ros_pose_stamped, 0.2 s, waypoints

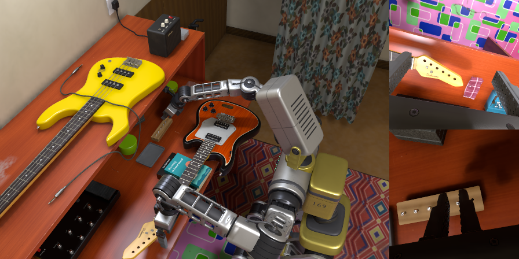R 710 -231 68, 55 3 -84, -3 -100 -6, 14. L 340 416 321, 0 0 -100, 0 100 0, 110. Base. Camera 28 902 1368, 29 -62 -73, -92 -39 -3
right_pose: {position: {x: 0.7100, y: -0.2314, z: 0.0676}, orientation: {x: -0.958, y: 0.021, z: -0.286, w: 0.023}}
right_gripper: {position: 0.0144}
left_pose: {position: {x: 0.3403, y: 0.4162, z: 0.3210}, orientation: {x: 0.000, y: 1.000, z: 0.000, w: 0.000}}
left_gripper: {position: 0.1100}
base: {forward: 0.0000, left: 0.0000, turn_left: 0.000}

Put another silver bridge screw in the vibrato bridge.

right_pose: {position: {x: 0.7089, y: -0.2322, z: 0.0555}, orientation: {x: -0.956, y: 0.021, z: -0.291, w: 0.025}}
